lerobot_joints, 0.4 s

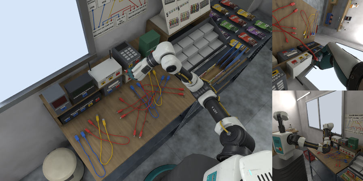R joints 41 55 112 76 -90 -83, 539 -390 1143, 76 -23 -61, 6 95 -30, 1, tips 16 35 124, 16 58 126, 6 45 63, -10 43 56, -22 42 51. Torso joints 332. Base. Camera 346 167 1967, 13 -49 -86, -94 -34 5
{"j1.pos": 40.7, "j2.pos": 54.6, "j3.pos": 111.8, "j4.pos": 76.2, "j5.pos": -89.6, "j6.pos": -83.2, "grip.pos": 1, "thumb_x.pos": 15.7, "thumb_y.pos": 35.3, "thumb_z.pos": 124.5, "index_x.pos": 15.7, "index_y.pos": 57.9, "index_z.pos": 126.3, "middle_x.pos": 6.4, "middle_y.pos": 44.8, "middle_z.pos": 62.5, "ring_x.pos": -10.5, "ring_y.pos": 43.1, "ring_z.pos": 55.6, "little_x.pos": -22.1, "little_y.pos": 42.0, "little_z.pos": 50.9, "t1.pos": 331.9, "forward.pos": 0.0, "left.pos": 0.0, "turn_left.pos": 0.0}

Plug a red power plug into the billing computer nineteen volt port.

{"j1.pos": 53.8, "j2.pos": 54.0, "j3.pos": 113.3, "j4.pos": 78.2, "j5.pos": -94.7, "j6.pos": -80.4, "grip.pos": 0, "thumb_x.pos": 16.6, "thumb_y.pos": 48.6, "thumb_z.pos": 120.4, "index_x.pos": 17.7, "index_y.pos": 43.9, "index_z.pos": 121.3, "middle_x.pos": 6.3, "middle_y.pos": 44.9, "middle_z.pos": 63.2, "ring_x.pos": -10.7, "ring_y.pos": 43.4, "ring_z.pos": 55.3, "little_x.pos": -21.5, "little_y.pos": 41.4, "little_z.pos": 50.6, "t1.pos": 331.9, "forward.pos": 0.0, "left.pos": 0.1, "turn_left.pos": 0.0}
